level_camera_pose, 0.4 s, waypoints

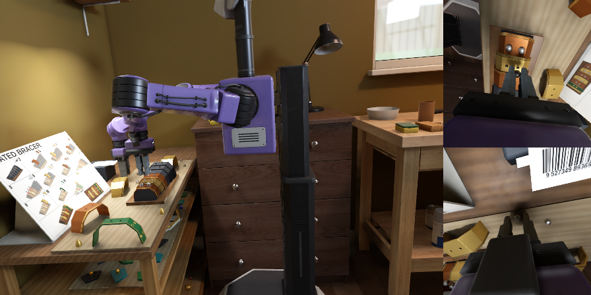R -469 402 1309, 0 100 0, 5 0 100, 26. L -317 331 1082, 0 100 0, -100 0 5, 13. Base. Camera 444, -2 24 97, 100 8 0
R383600577500600500505500600026 L421583520500600500400500505013 B500500500

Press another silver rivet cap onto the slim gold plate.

R383601577500600500504500600026 L421583521500600500400500505003
